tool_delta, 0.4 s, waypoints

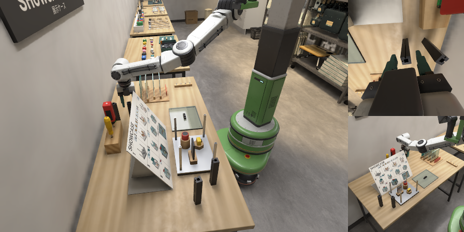R -285 625 965, 0 100 0, -97 0 -24, 52. Base. Camera 768, -2 60 80, 100 4 0

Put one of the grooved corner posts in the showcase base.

R500499500500500500451 B500500500
